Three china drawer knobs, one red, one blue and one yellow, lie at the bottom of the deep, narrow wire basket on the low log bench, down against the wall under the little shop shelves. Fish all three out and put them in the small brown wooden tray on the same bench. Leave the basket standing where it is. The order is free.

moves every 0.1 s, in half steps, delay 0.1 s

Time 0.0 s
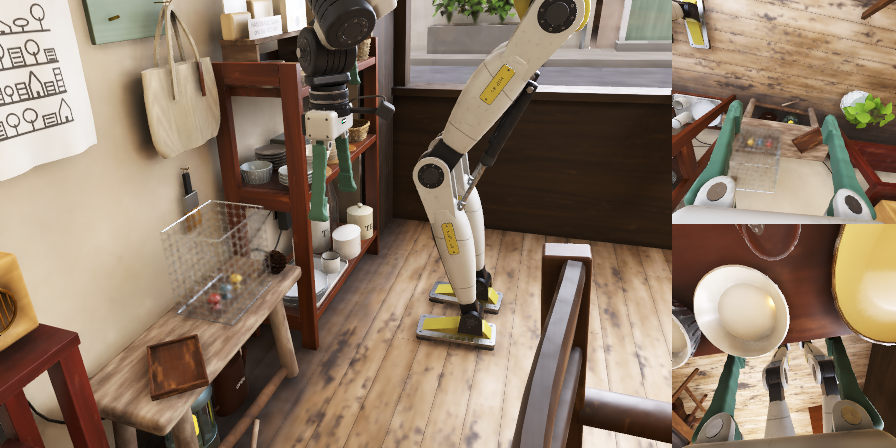C525 R508564611500600500536500593124e586499651 L498587460500600500463500407124e564474457

hold
E491496
E467487
E434473
E401460
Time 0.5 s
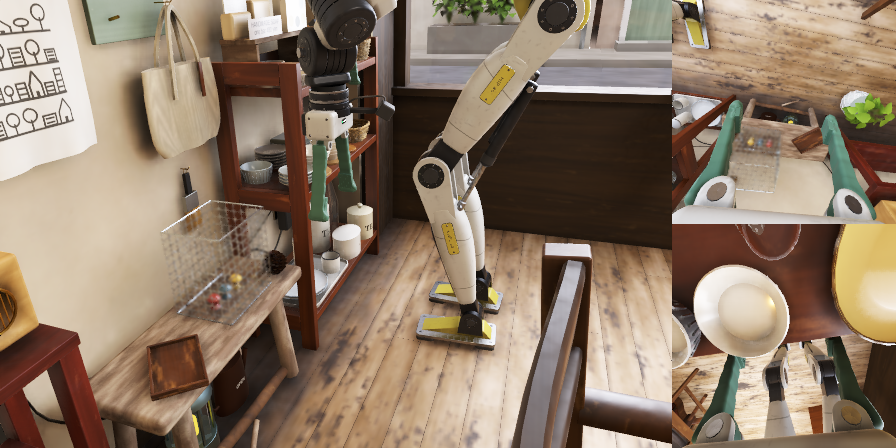C525 R508564611500600500536500593124e586499651 L498587460500600500463500407124e564474457

E376449
E365445
E369447
E389455
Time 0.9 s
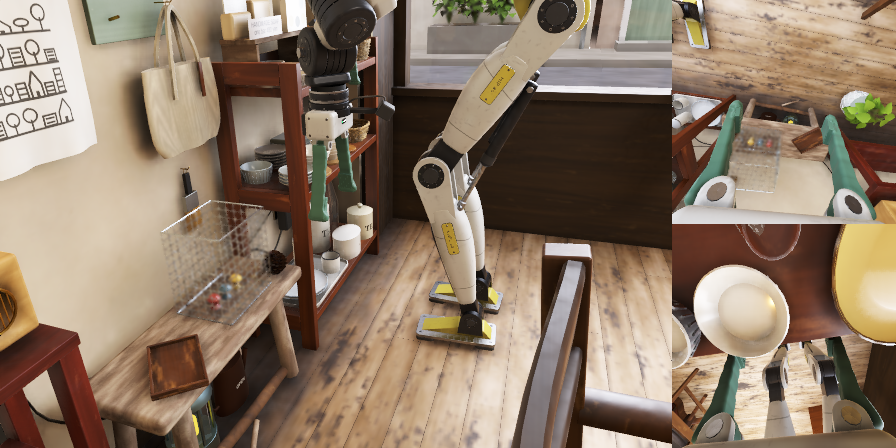C525 R508564611500600500536500593124e586499651 L498587460500600500463500407124e564474457

E421468
hold
hold
hold
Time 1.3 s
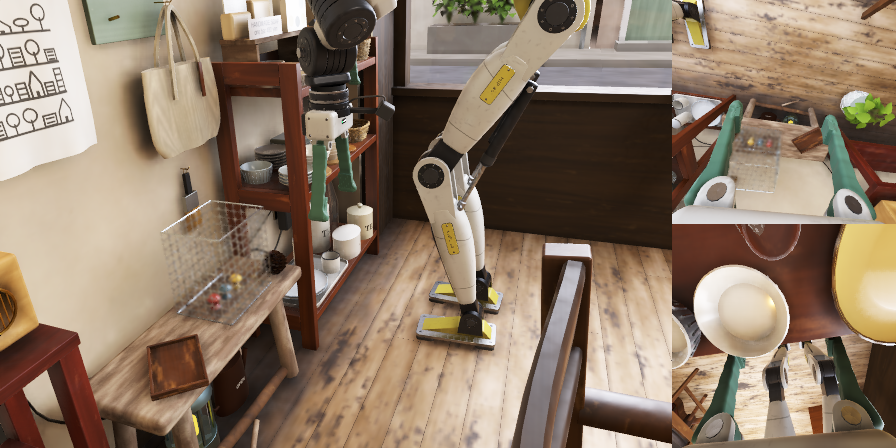C525 R508564611500600500536500593124e586499651 L498587460500600500463500407124e564474457

hold
hold
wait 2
R515500509 L485500509498506502460
R533500520 L467500520494514506460
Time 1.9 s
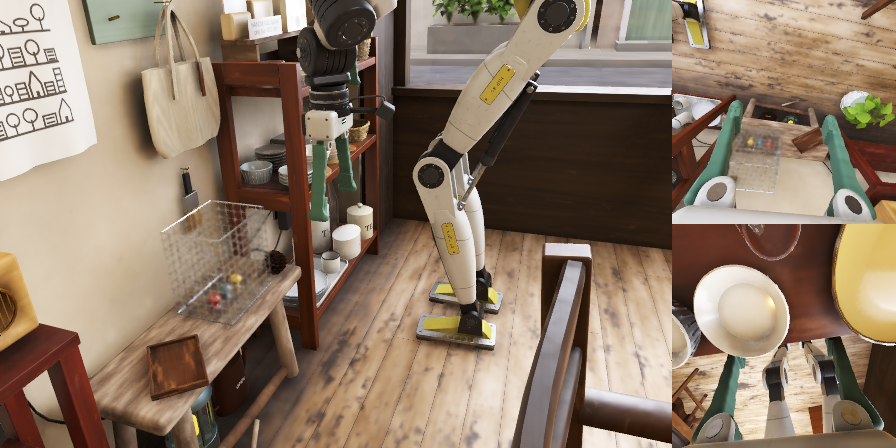C525 R508564611500600500536500593124e586499651 L498587460500600500463500407124e564474457

R548502533 L446500531489522509460
R557500544 L436502538487528511460
R567500550 L425502541485530511460
R569500552 L425504543483530511462
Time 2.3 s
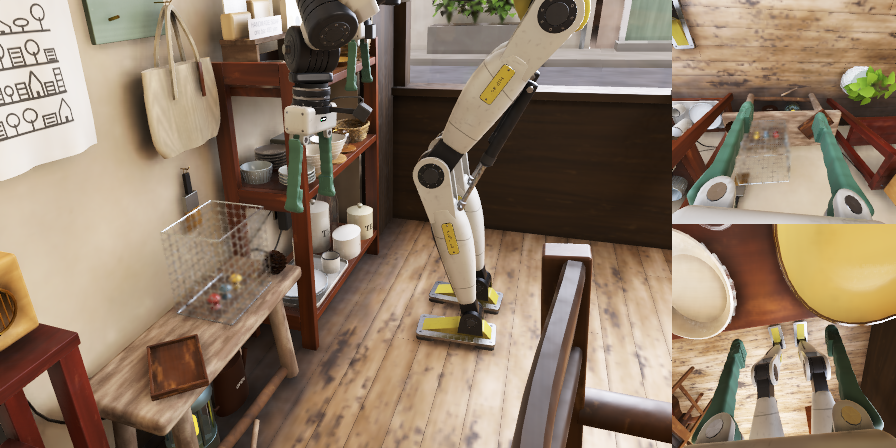C525 R521564620500600500536500593124e599500661 L484588468491599491445488417080e558476459

R569502556 L425504545481530511500
R566502560 L425506545481530511500
R564502562 L423506543481530509500
R560502564 L425508543481532509500
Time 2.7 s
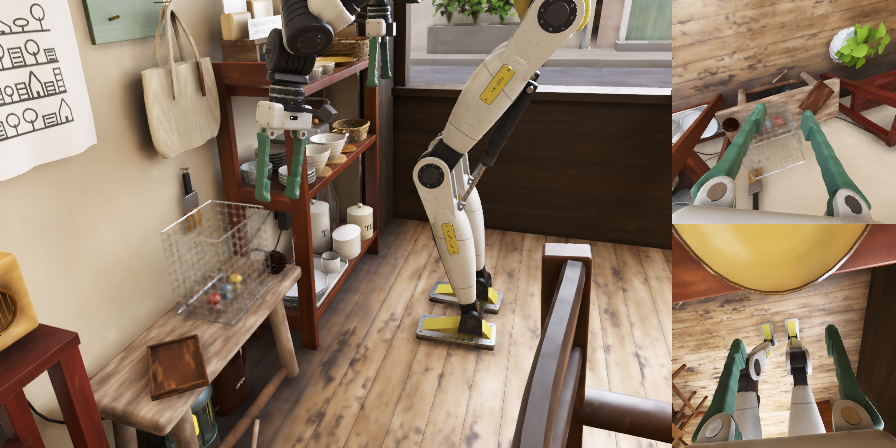C525 R536564633500600500536501593124e616499669 L468589478482596481430474434056e546479462

R558500568 L423508543479532509500
R558500570 L425510545480530507500
R554502569 L425512545478528507500
R548502571 L425512543478528507500
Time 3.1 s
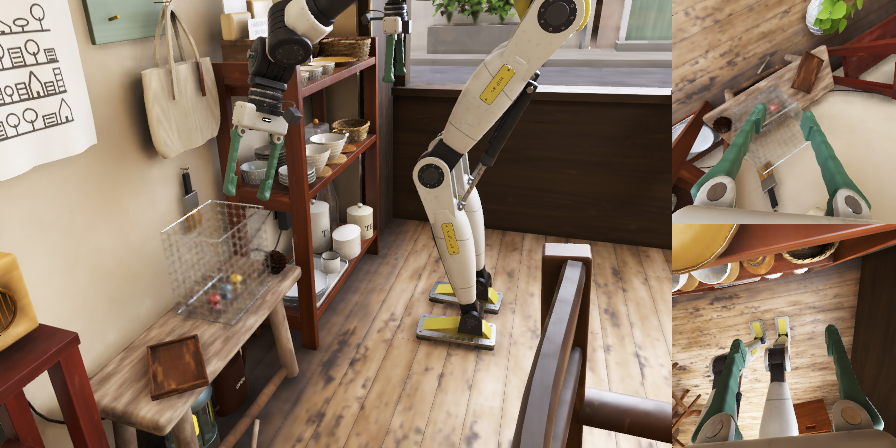C525 R548564648500600499536501593124e633495670 L451592487472591471419461456056e531481467

R540500569 L427514544478528505500
R534500562 L431514542480526503500
R529502554 L442512536482522503500
R521502545 L452510529484518503500
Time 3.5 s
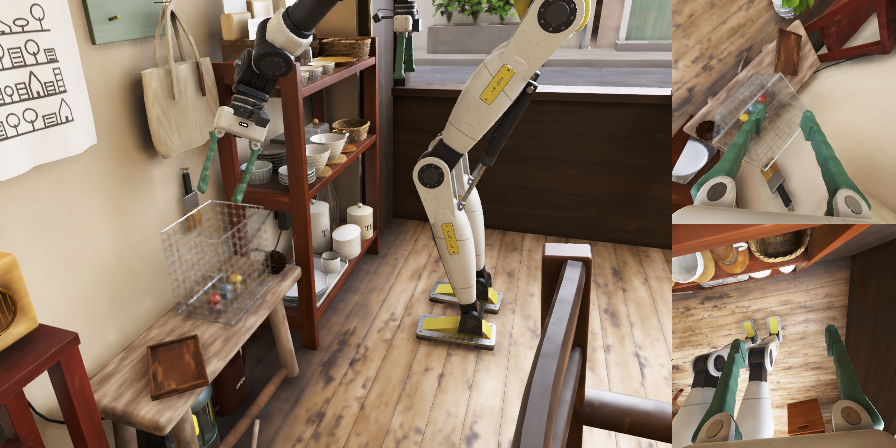C525 R556564661500600499536501593124e643492661 L437595496463586464414454479056e516483478

R514500535 L465508520488512501500
R510500527 L475504514492508502500
L487502509
R502502504
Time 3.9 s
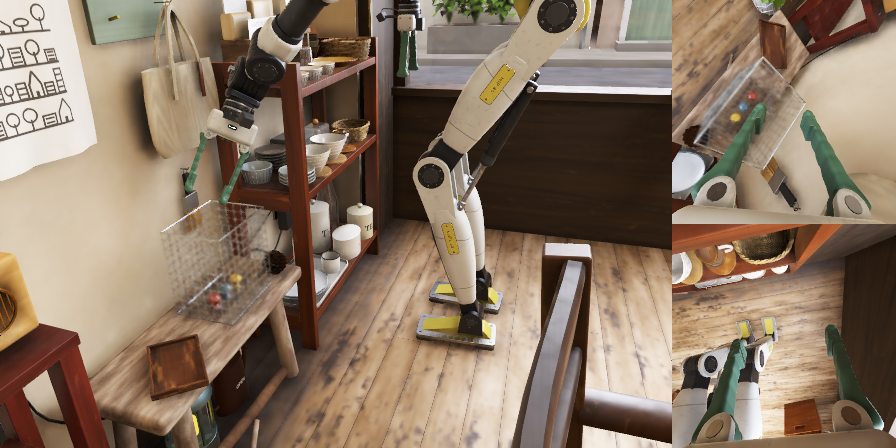C525 R558564667500600499536501593124e645491656 L431596499460583460413452488056e511483484

hold
R500500502
hold
R500502500 L500498500
R502506498e500504504
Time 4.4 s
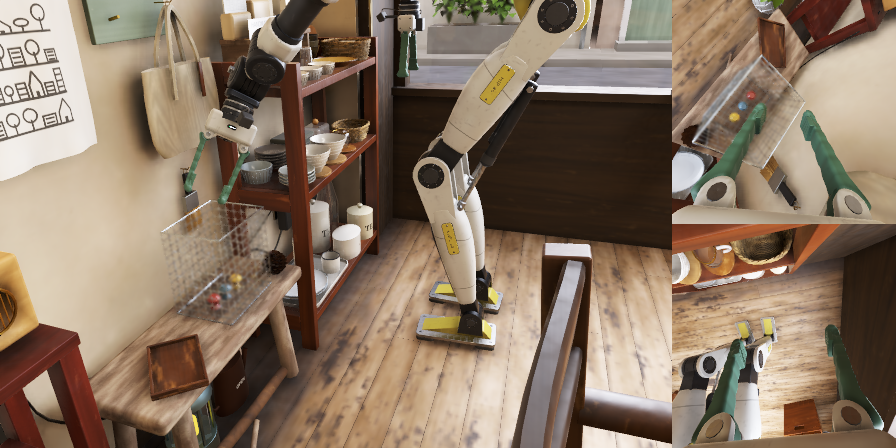C525 R558564667500600500536500593124e645491657 L431596499460583460413452488056e511483484

R502510498e502510504 Le499506490
R502514500e502514502 L500500500e499510486
R500516500e502516500 Le501512484
R500520500e500520500 L498498500e503516482
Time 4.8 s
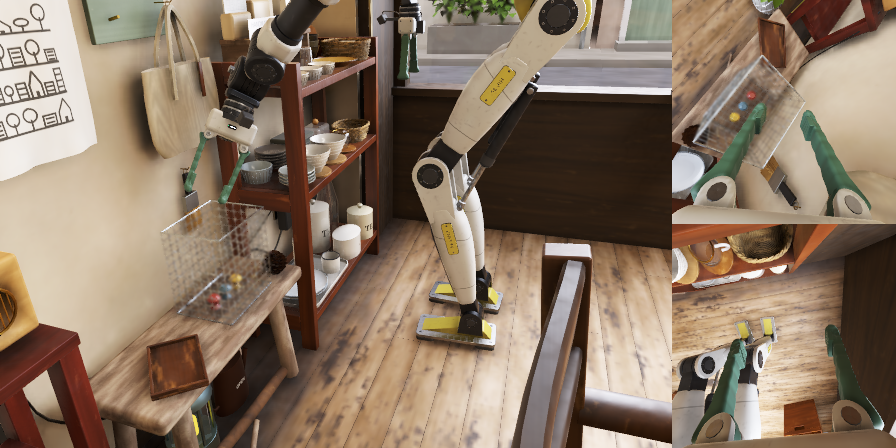C525 R559567667500600500536500593124e645493657 L431595499460583460413452488056e511484482

R500522500e500522502 Le503518480
R500526500e500526502 Le501520478
R500528500e500528500 Le501522478
R500532500e500532500 Le503526478
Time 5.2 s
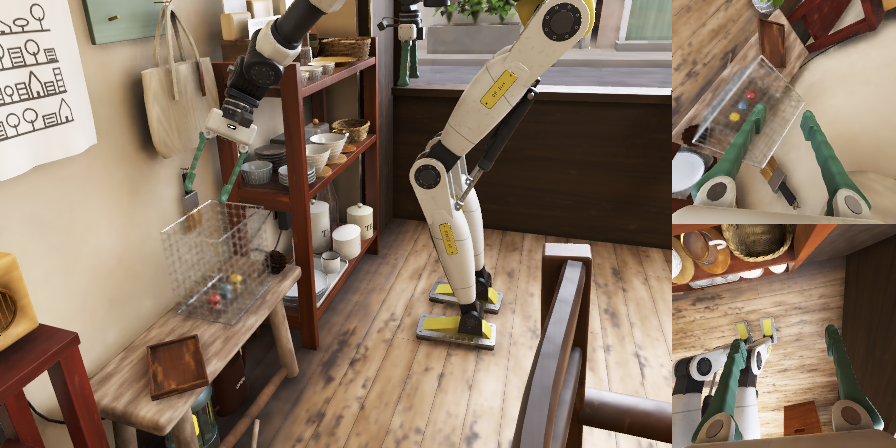C525 R559572667500600500536500593124e645497657 L431595499460583460413452488056e511488478

R500534500e500534500 Le505528478
R502536500e500536502 Le505530478
R500538500500500500500e500536500 Le505530480
R498542500e498538498 Le507532480
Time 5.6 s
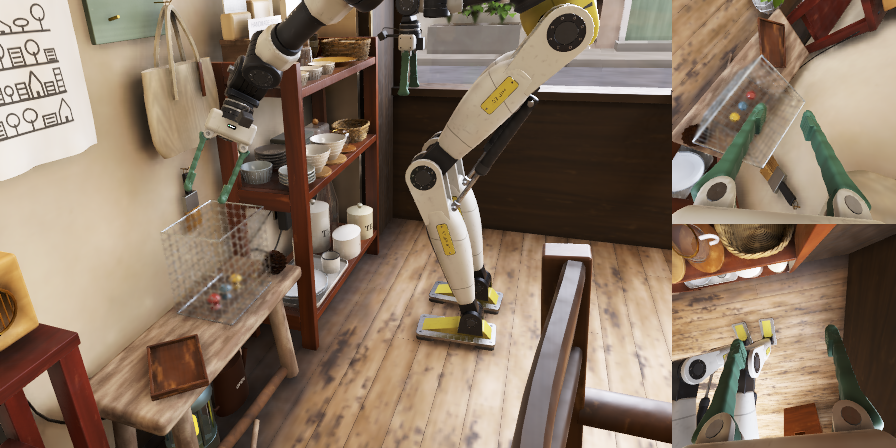C525 R559580667500600500536500593124e646506657 L431595499460583461413452488056e513496472

R498542500e498538498 Le507534482
R500542500e500538498 Le509534485
R500544500e500536496 Le509534487
R500546500e498536496 Le511536489
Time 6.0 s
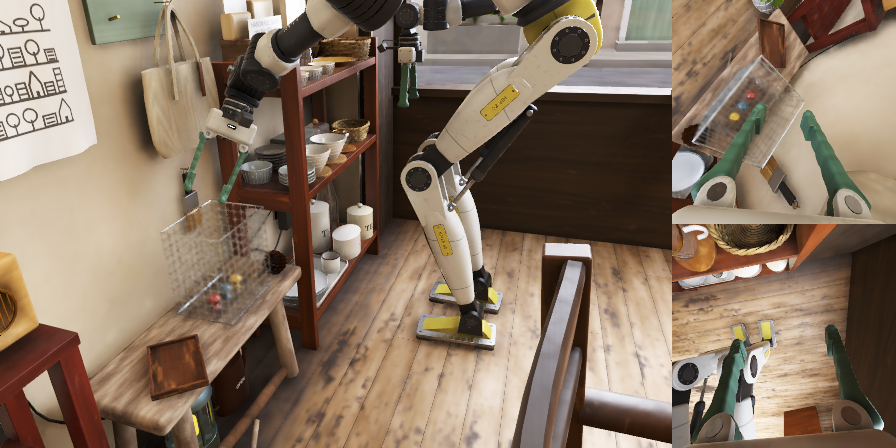C525 R559589667500600500536500593124e646515657 L431595499460583461413452488056e515503469

R500546500e498536496 Le511538491
R500546500e498536496 Le512540493
R498546500e498536496 Le512540495
R498542500e498536498 Le514542497
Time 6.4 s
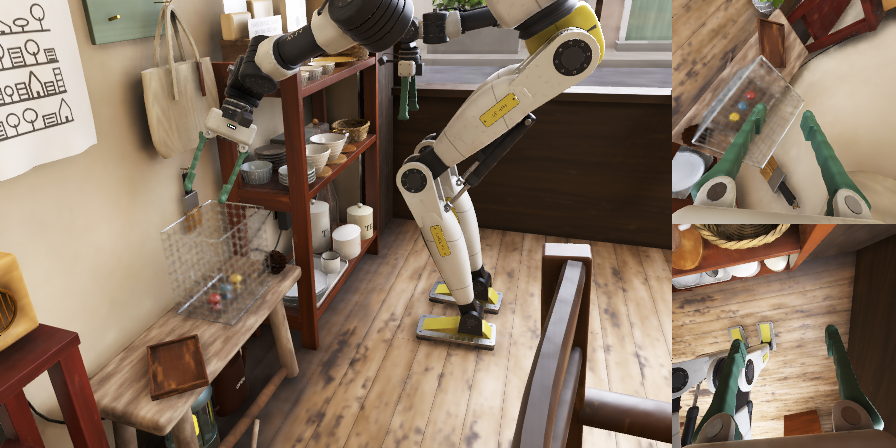C525 R559600667500600500536500593124e645522656 L431595499460583461413452488056e517512467

R500540500e500536500 Le514544499
R500540500e500536500 Le516546501
R500542500e500536500 Le516548503
R500540500e500536500 L502502500e518550507
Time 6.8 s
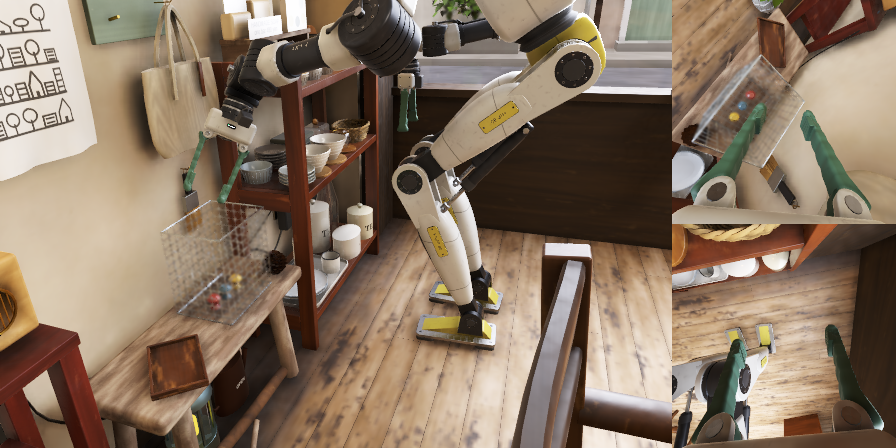C525 R559608667500600500536500593124e645530656 L431595499460583461413452488056e521522468

R500538500e500536502 Le517552509
R500536502e502536506 Le517554511
R500532502e502536508 Le517554515
R498530500e502530506 Le513546515
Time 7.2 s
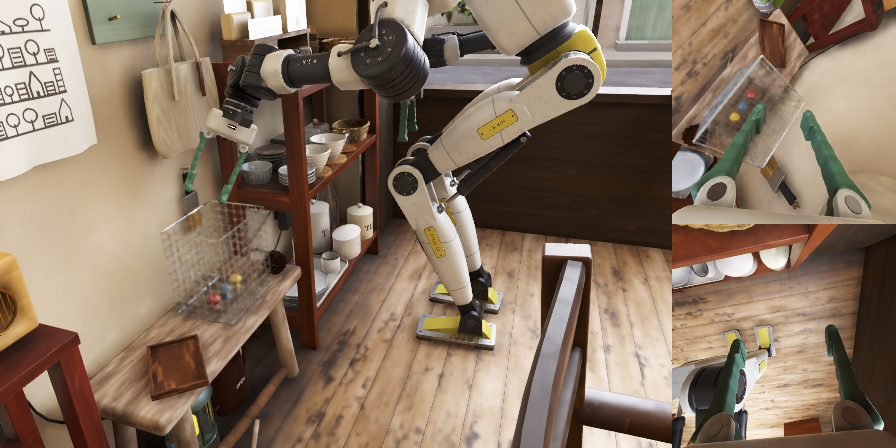C525 R559617667500600500536500593124e645538657 L431595499460583461413452488056e526534471

R498526500e500524502 Le509538511
R500524500e500520500 L498502500e507530508
R500522500e500518498 Le505526508
R500518500e500514498 L500502500e503522508
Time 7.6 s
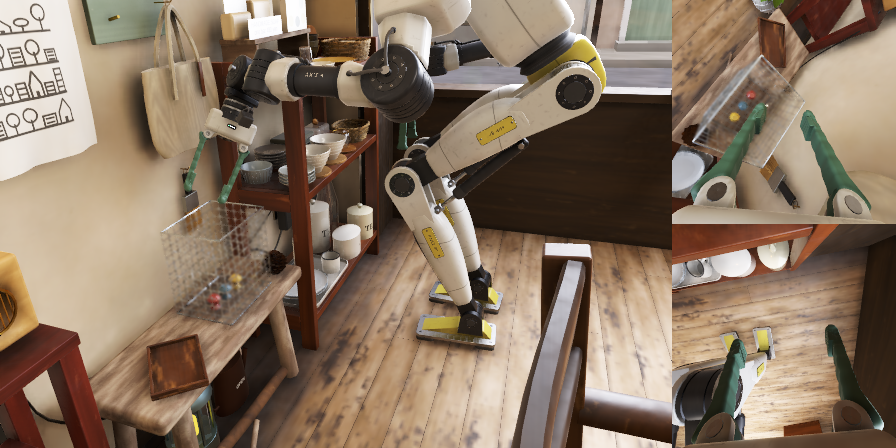C525 R559622667500600500536500593124e645543657 L431595499460583461413452488056e528541473

R500514500e500512500 Le502518506
R500510500e500508500
Re500504500
R498502500
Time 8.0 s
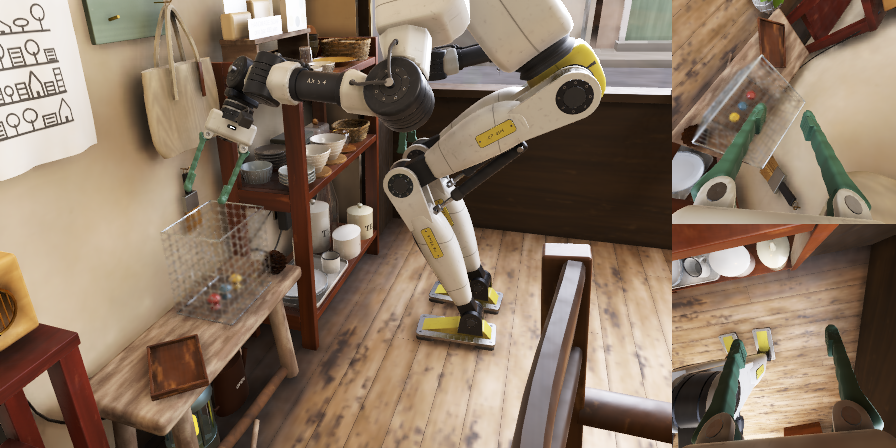C525 R558625667500600500536500593124e645545657 L431595499460583461413452488056e529544475

hold
hold
L497516488498506496493
L493532476497510490500
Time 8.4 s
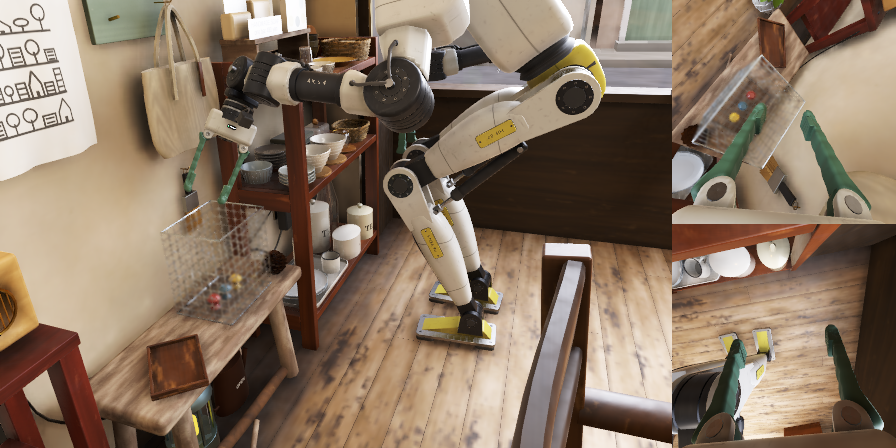C525 R558625667500600500536500593124e645545658 L431596499460583461413452489056e529544474

L494554474497514484500
L495570480497516478500
L497580488498518474500
L498584492498520472500
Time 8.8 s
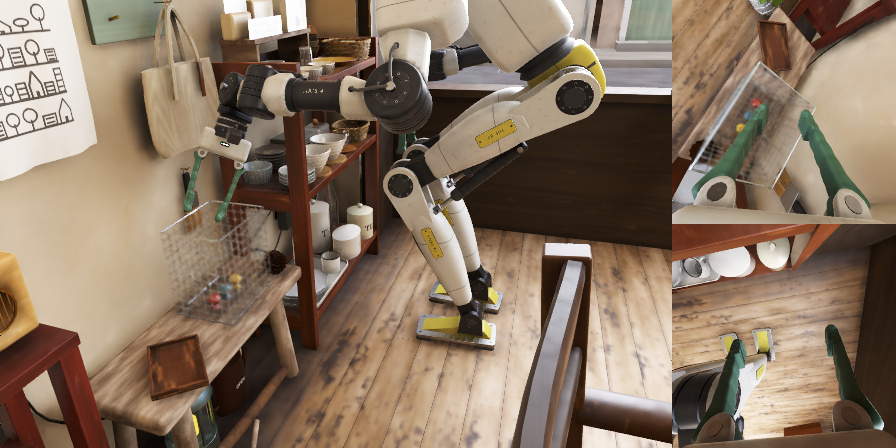C525 R558625667500600500536500593124e645545658 L429608494468587462406465500049e527547479

L502586496498522472500
L504586498498522474500
L504582498499518476500
L504578498501516478500
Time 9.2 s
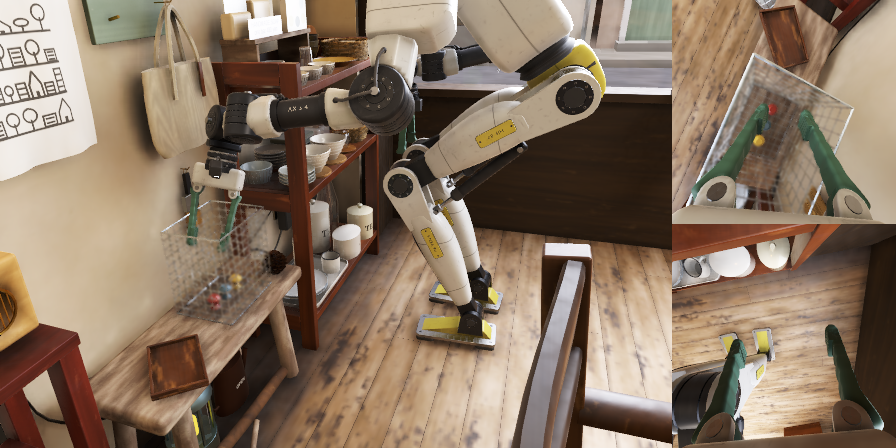C525 R558625667500600500536500593124e645545658 L430627493480591465402485515049e518547483

L502570502503510486500
L500558502500504494500
L498542502
L498530502
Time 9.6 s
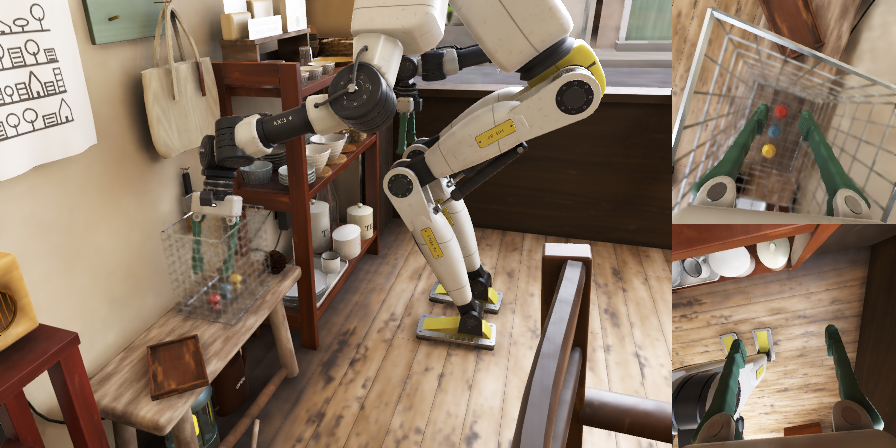C525 R558625667500600500536500593124e645545658 L430641493487593466402494521049e512546485

hold
L500504500
hold
hold
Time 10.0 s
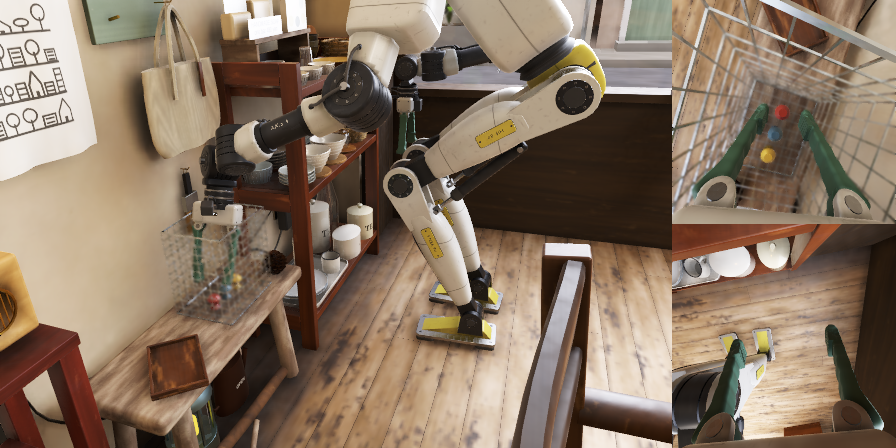C525 R558625667500600500536500593124e645545657 L430644493487593466402493521049e511546485

L498518498498498498500
L496536496496496498500
L496546496
L500546498498500500500
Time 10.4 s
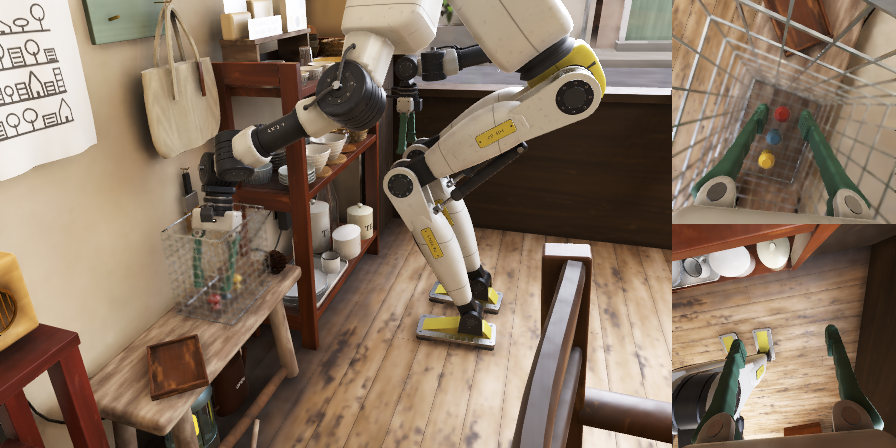C525 R558625667500600500536500593124e645545658 L429650492488593464402495519049e507546488

L500536498
L500522500500500502463
L500512500
L500508502500500500500
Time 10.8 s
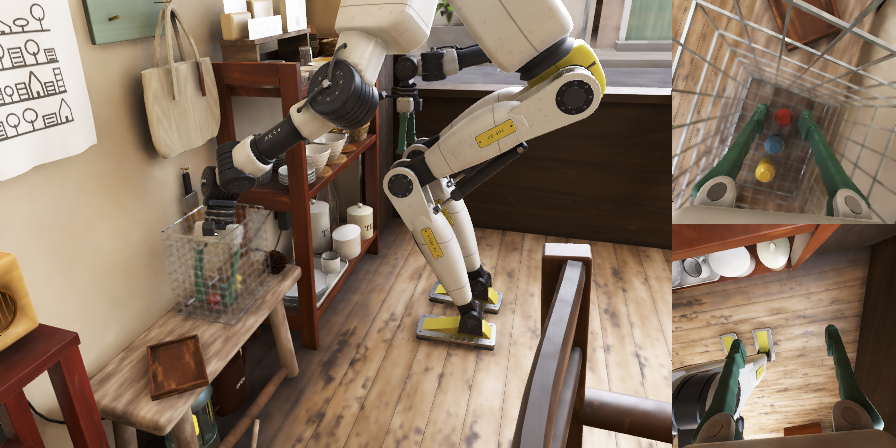C525 R558625667500600500536500593124e645545658 L429656492488592464402495519048e505546490

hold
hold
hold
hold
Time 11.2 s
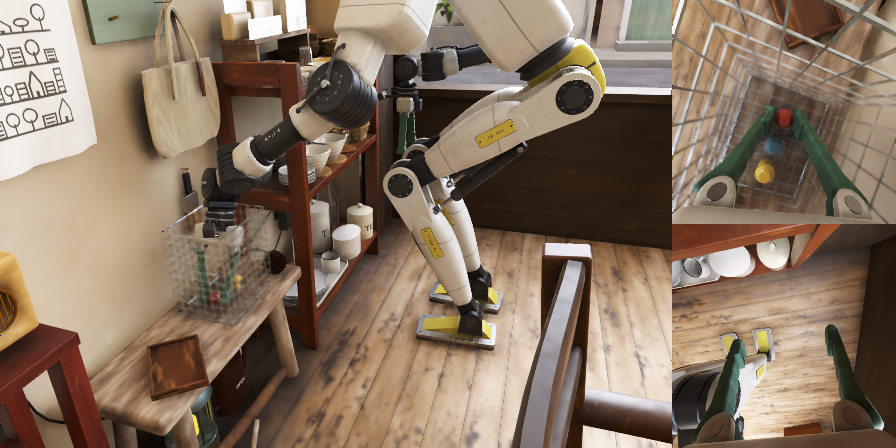C525 R558625667500600500536500593124e645545657 L429656492488592463402495519023e504546491

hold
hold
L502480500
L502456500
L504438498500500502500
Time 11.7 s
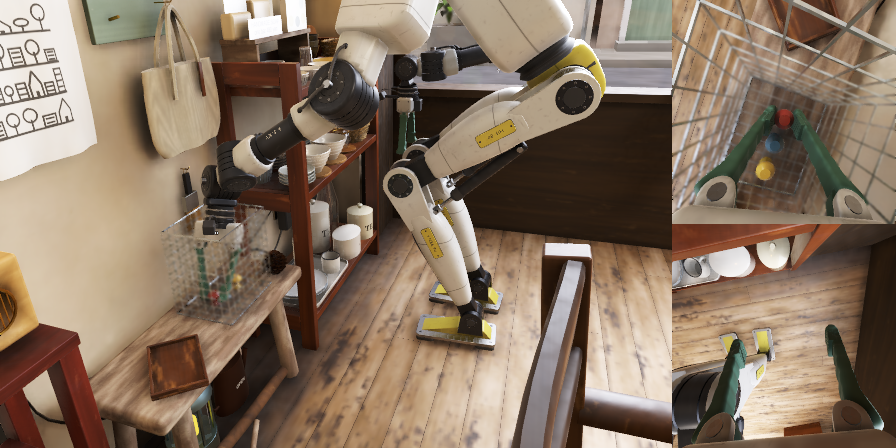C525 R558625667500600500536500593124e645545657 L429653492488592464402495519023e505546490

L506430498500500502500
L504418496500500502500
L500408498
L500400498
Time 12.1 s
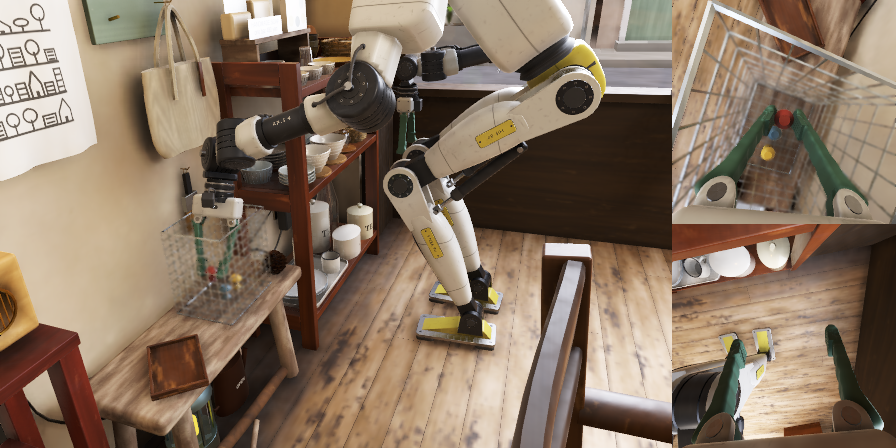C525 R558625667500600500536500593124e645545657 L430634492485592464402492520025e515547484

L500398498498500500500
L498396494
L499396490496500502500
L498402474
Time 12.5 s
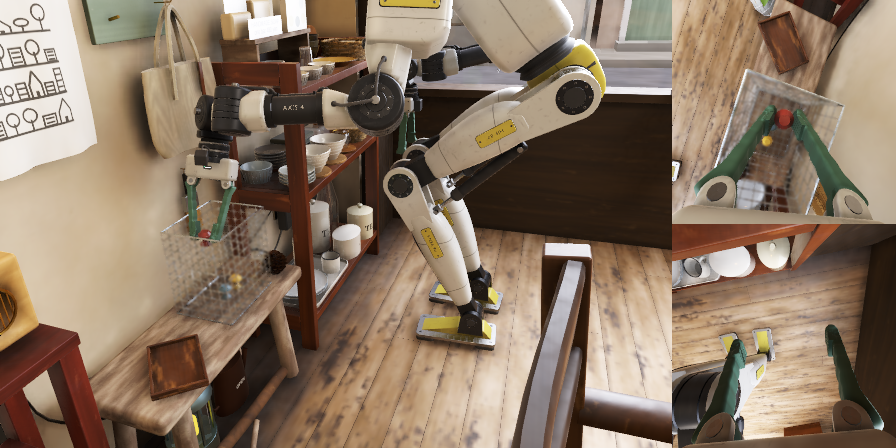C525 R558625667500600500536500593124e645545657 L430612491484592464403491520025e521553495

L495414454494500500500
L493446425494500500500
L492476405
L490492395496500502500
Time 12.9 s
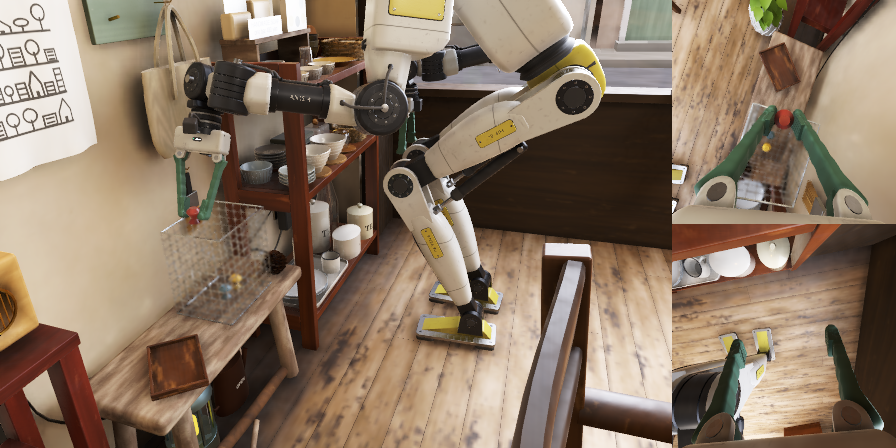C525 R558625667500600500536500593124e645545657 L428599476483591461403491521023e520554499

L490498395
L491500393498500504500
L490506395498502504500
L490516397e509462416
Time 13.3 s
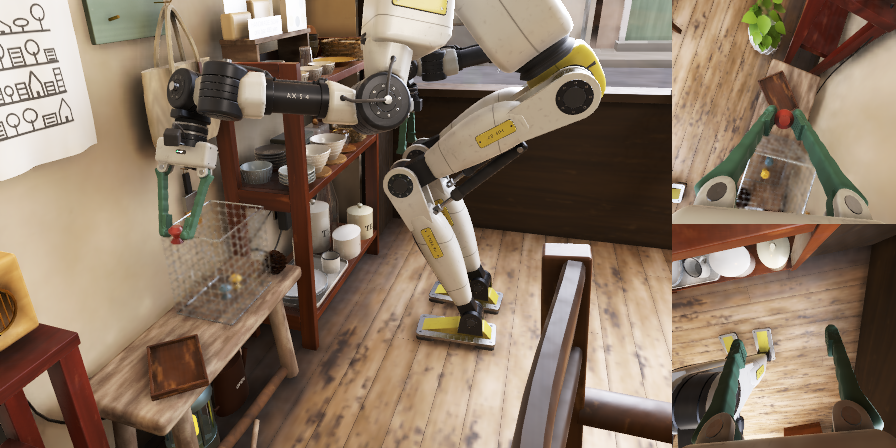C525 R558625667500600500536500593124e645545657 L426600453482590460403490521023e520548484

L492532405498500504500e511454417
L493558425498500504500e513452419
L495584450498502504500e508454434
L498600472498502504500e503468458
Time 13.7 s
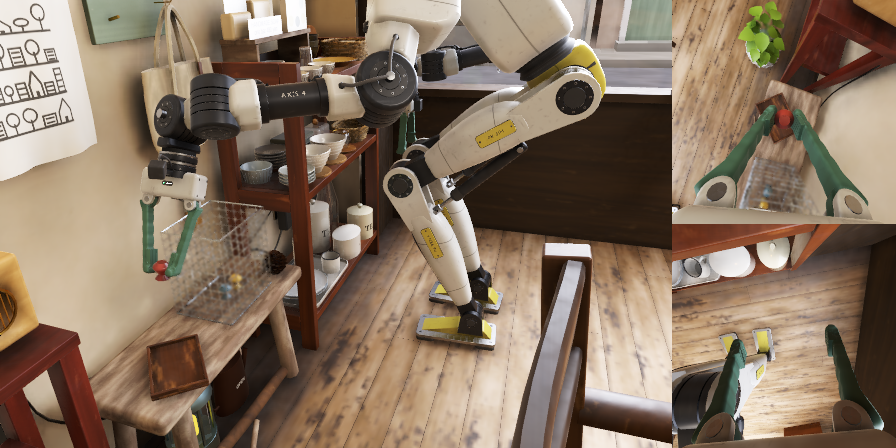C525 R558625667500600500536500593124e645545658 L424612437481589458403489521023e520539469

L501604486498502504500e493482482
L502602496498502504500e486496499
L500596500e479504513
L500584504
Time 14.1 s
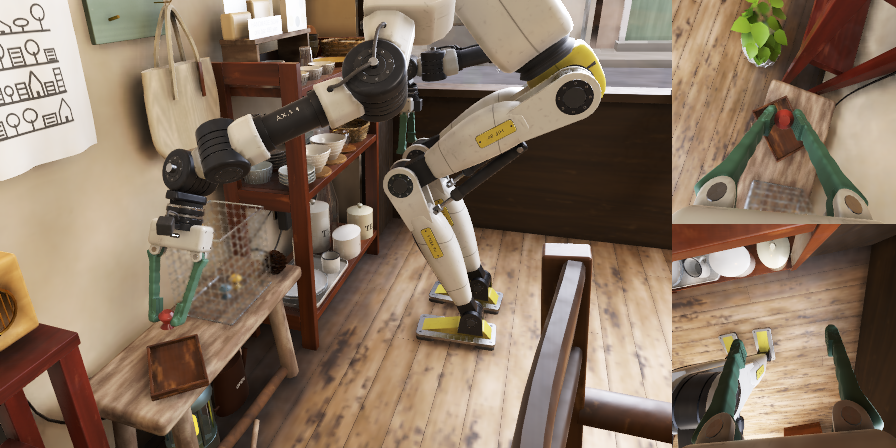C525 R558625667500600500536500593124e645545658 L424631434480588457403488522023e518536467

L500570504
L500552506
L500534506
L500518504
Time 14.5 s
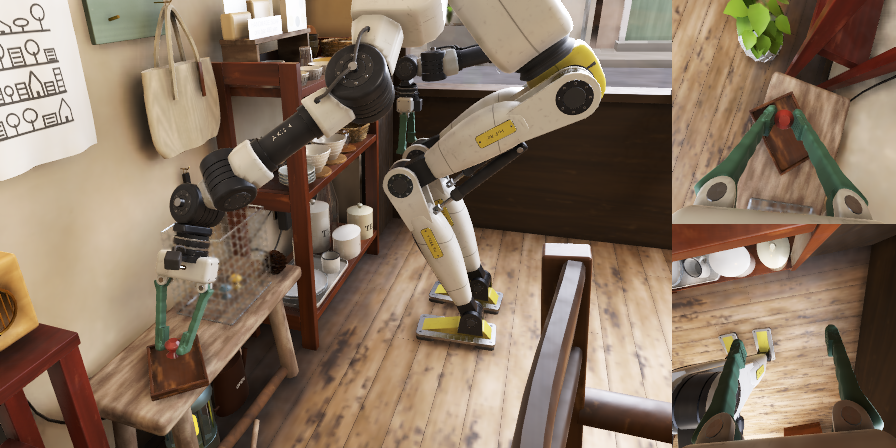C525 R558625667500600500536500593124e645545658 L424644434479588457403488522023e511538472

hold
hold
L500498500498500500500
hold
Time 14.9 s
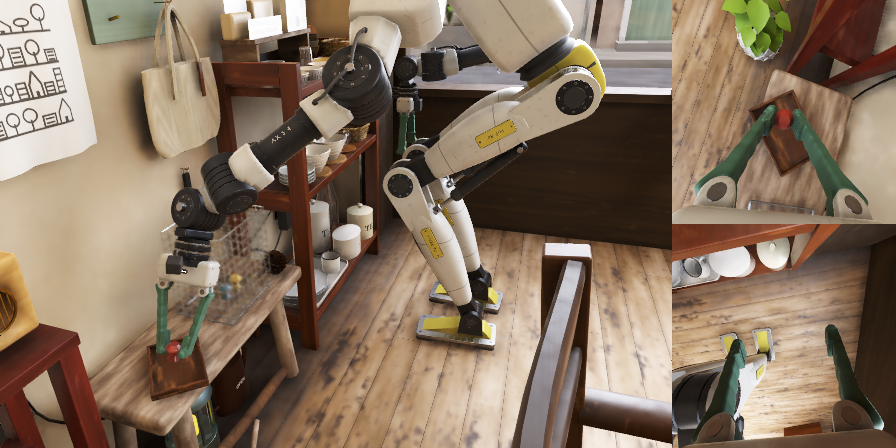C525 R558625667500600500536500593124e645545658 L424645435479588457403488523023e511538472

L500500500
L498502500
L494514502
L490526503
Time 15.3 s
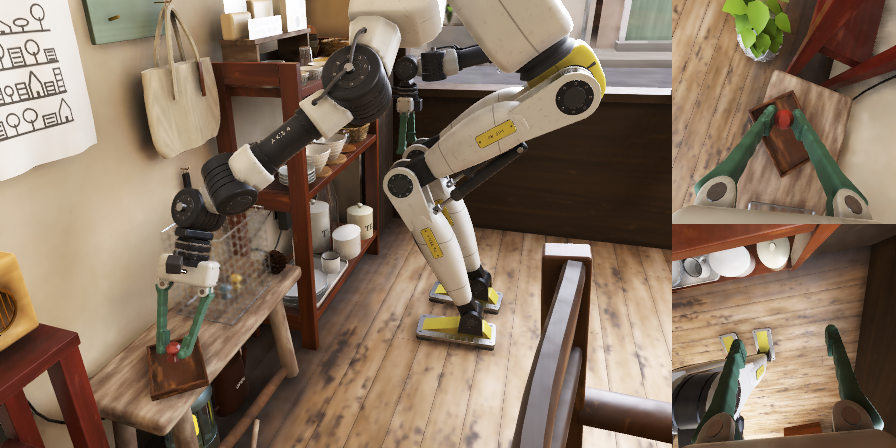C525 R558625667500600500536500593124e645545658 L424646435479588457403488523023e509539473

L492536503
L494538502
L496530502
L498518500500500502521
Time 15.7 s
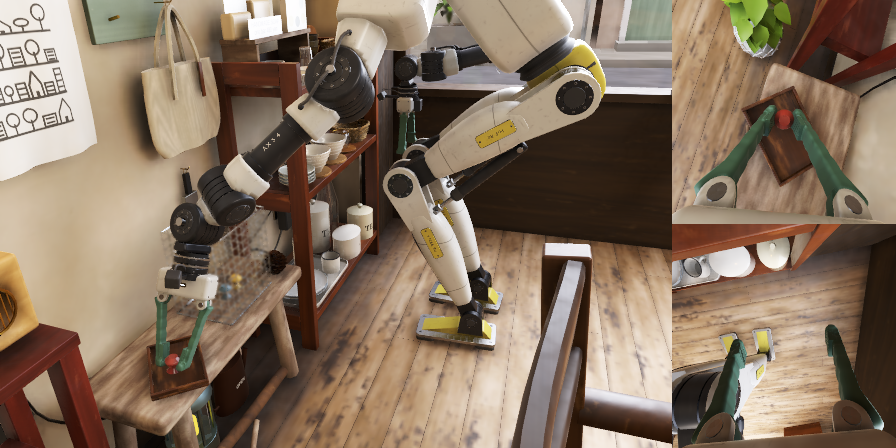C525 R558625667500600500536500593124e645545658 L422654435479588457403488523023e502539480

L500510500
L500506500
hold
hold
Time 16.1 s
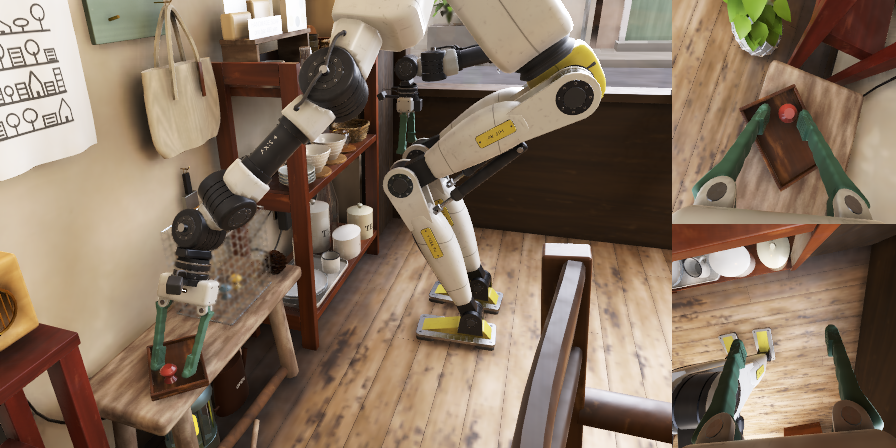C525 R558625667500600500536500593124e645545658 L422655435478587457403487523044e501539481

hold
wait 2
L500480500
L500456500500500500512
L500430498
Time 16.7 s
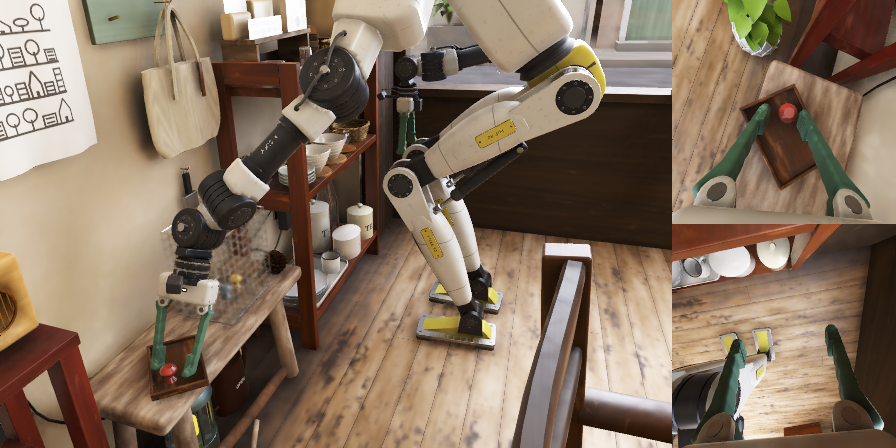C525 R558625667500600500536500593124e645545658 L422654435478587457403487522044e502539479

L502414498
L500402500502500498500e551488457
L500398504502500496500e538492472
L502396508502502492500e523496487
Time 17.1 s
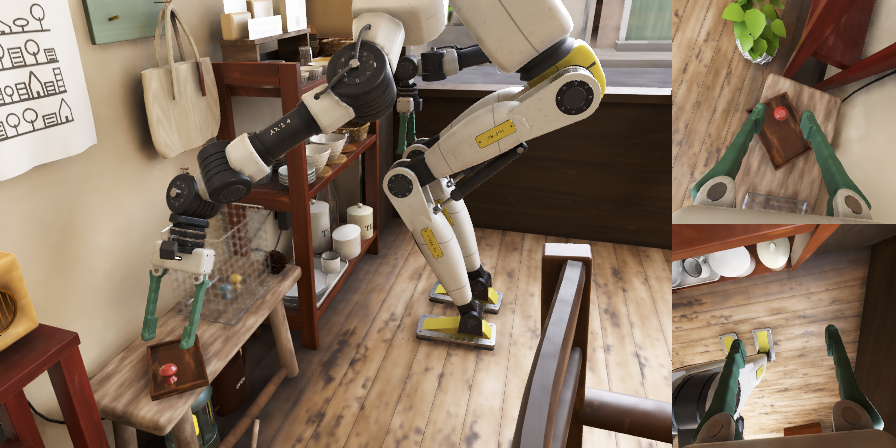C525 R558625667500600500536500593124e645545658 L422634435478588457403487523056e516537468

L505396514505502488500
L508402529503500486500
L511412547501500484500
L514430567501500486500
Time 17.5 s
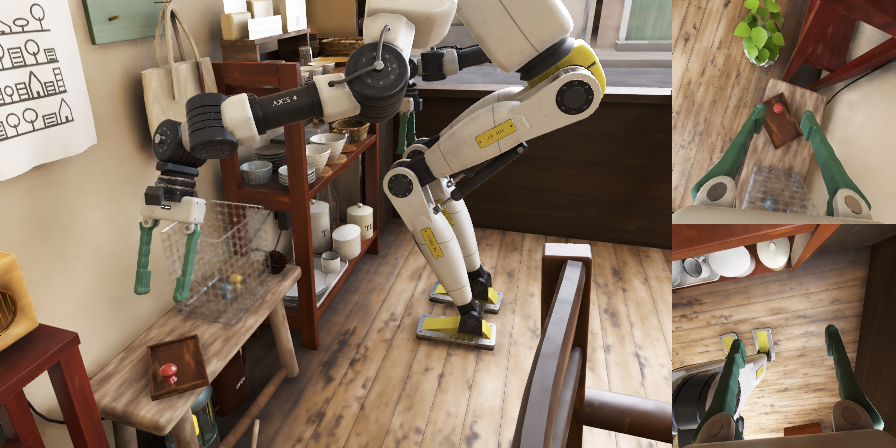C525 R558625667500600500536500593124e645545657 L424612440484590459403494524056e517540472

L517450585499502490500
L520470597498502492500
L520484603498502494500
L519494607500502496500
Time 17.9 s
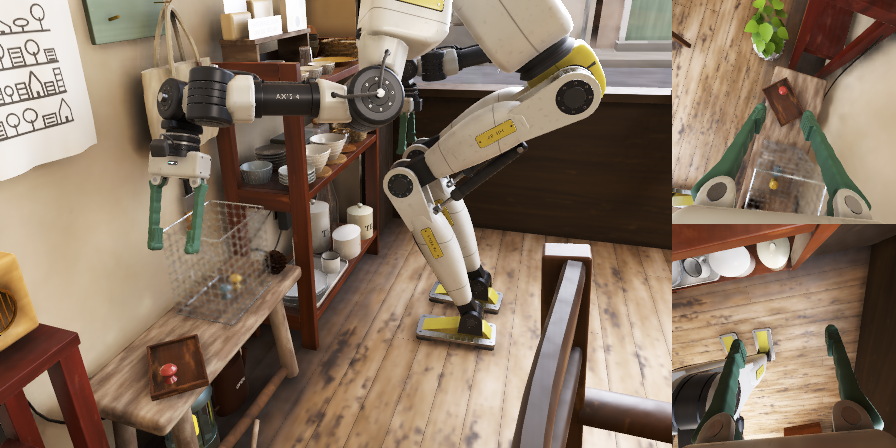C525 R558625667500600500536500593124e645545658 L427602455488590459403499526056e516548487

L519498609500504498500
L520500605500504498500
L520502603
L520506605502504496500
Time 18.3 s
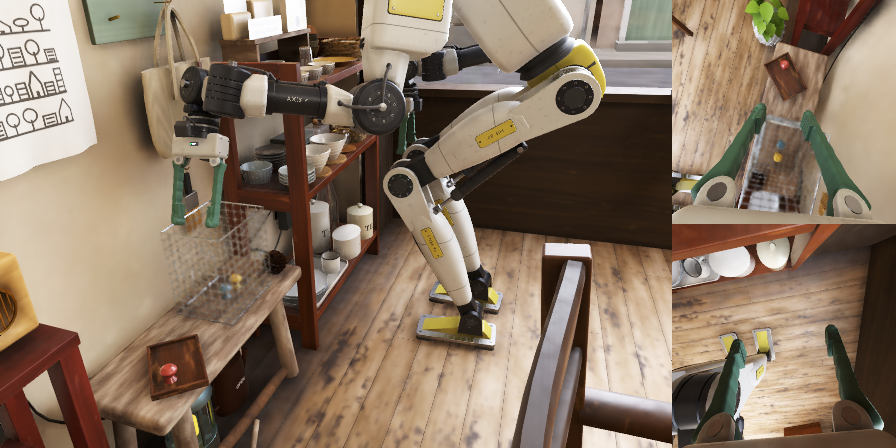C525 R558625667500600500536500593124e645545658 L432601481488590459404500528056e520556504

L520514603506504496500
L518530597512504497500
L517548589518504495500
L514568569527504492500
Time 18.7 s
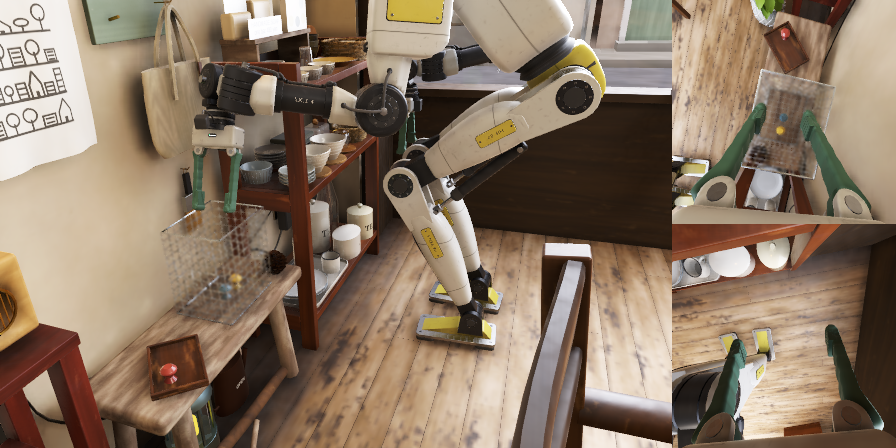C525 R558625667500600500536500593124e645545658 L436605502489593465405501531056e523558514

L507578547535504490500
L505580524537502490500
L501580516537502490500
L501580512535502492500
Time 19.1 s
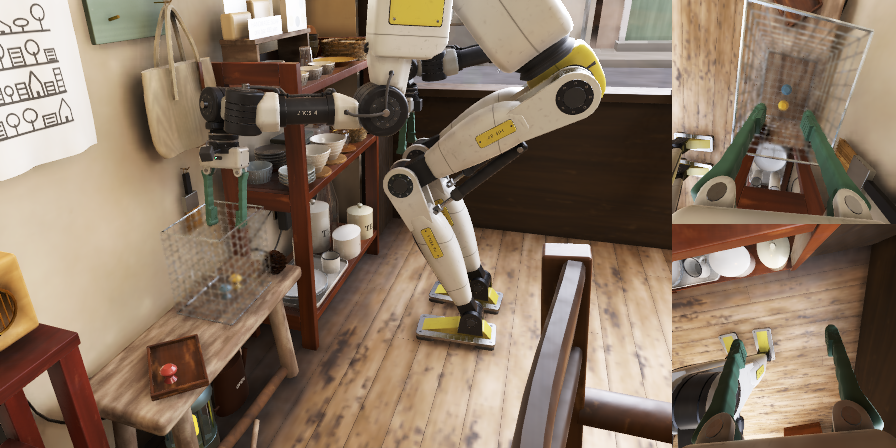C525 R558625667500600500536500593124e645545657 L438622511496599488406500533056e521558521

L499576510531502492500
L500570506522502493500
L500562504512500497500
L502550504504500498500
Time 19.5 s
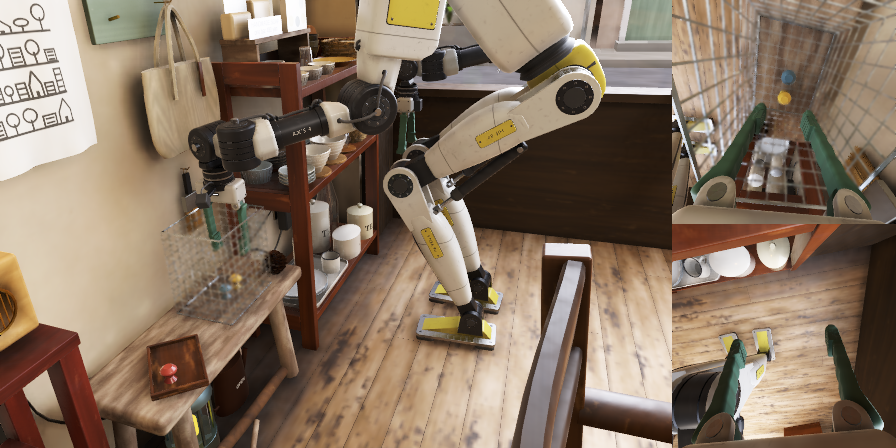C525 R558625667500600500536500593124e645545657 L437638513502600508406499534056e516557517

L502534502500500498500
L500516500
L500506500
hold
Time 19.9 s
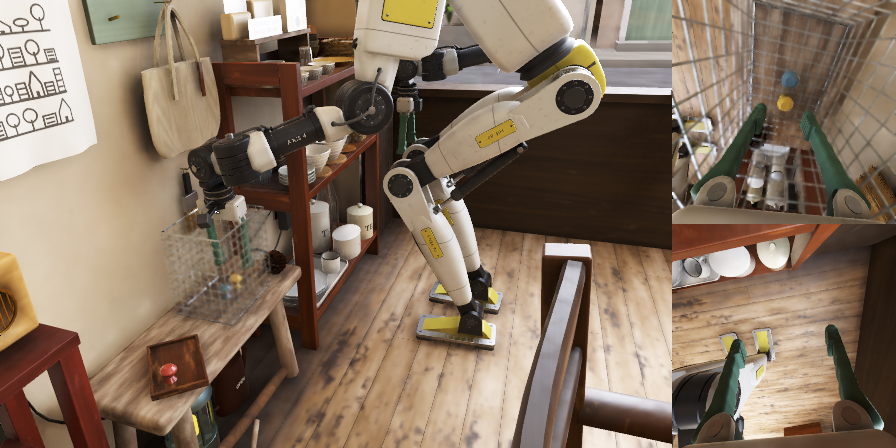C525 R558625667500600500536500593124e645545657 L437644514504600509406500534056e515556513

hold
L500516500498500500494
L500534500
L502546498
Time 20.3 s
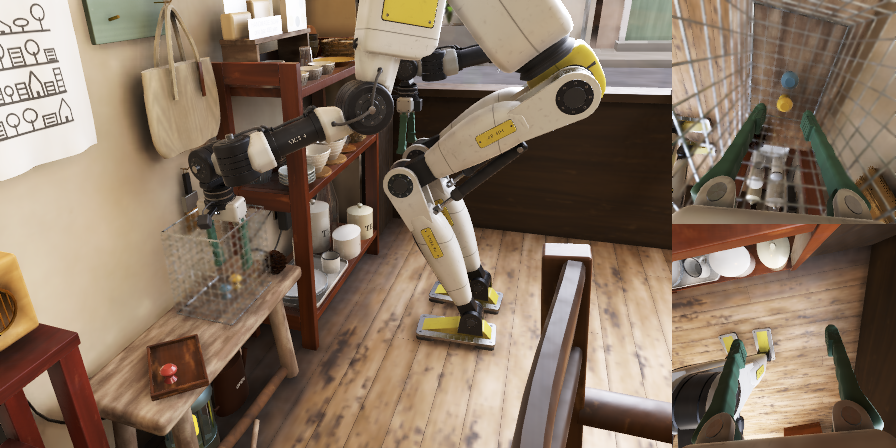C525 R558625667500600500536500593124e645545657 L438647514504600508406501534055e514556511

L500546498500500500500
L500536500
L500522500500500502462
L500512500
